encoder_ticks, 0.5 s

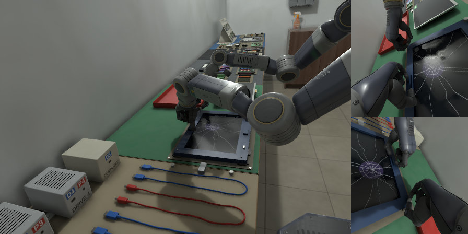R joints 31 48 -49 67 54 -69 -32, 608 -158 22, 0 0 -100, 71 71 0, 1, tips 17 35 106, 19 57 109, 6 45 63, -10 43 56, -22 41 51. L joints 11 60 -60 53 68 -65 -38, 597 6 20, -3 7 -100, -40 91 7, 18, tips 17 -24 107, 17 -69 107, 7 -43 74, -10 -40 66, -22 -39 59. Torso joints 550. Base. Camera 355 759 444, 34 -84 -42, -94 -33 -10
2397,2596,1489,2806,2665,1267,1678,1,17,35,106,19,57,109,6,45,63,-10,43,56,-22,41,51,2173,2729,1369,2649,2818,1303,1621,18,17,-24,107,17,-69,107,7,-43,74,-10,-40,66,-22,-39,59,550,0,0,2048

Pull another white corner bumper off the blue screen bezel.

2446,2554,1477,2892,2596,1255,1757,0,19,41,103,21,47,102,6,46,62,-10,43,56,-22,42,50,2171,2736,1365,2653,2807,1286,1638,25,17,-24,107,14,-84,113,7,-43,74,-10,-40,66,-21,-39,59,549,0,0,2048
